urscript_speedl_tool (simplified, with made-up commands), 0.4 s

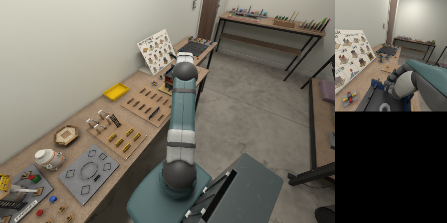R 75 564 932, -39 84 38, 63 -5 77, 0, tips 15 39 123, 23 52 125, 5 53 125. Base. Head -45 50. Camera 732, 0 77 64, 100 0 0

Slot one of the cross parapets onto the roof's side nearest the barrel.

speedl(in_tool([0.004, 0.002, 0.006, 0.11, -0.14, -0.01]), a=5)
rq_move(255)
set_thumb([-0.001, -0.002, 0.001])
set_index([0.000, 0.000, 0.000])
set_middle([0.000, 0.000, 0.000])
set_base([0.000, 0.000, 0.000])
set_head([0.00, 0.00])
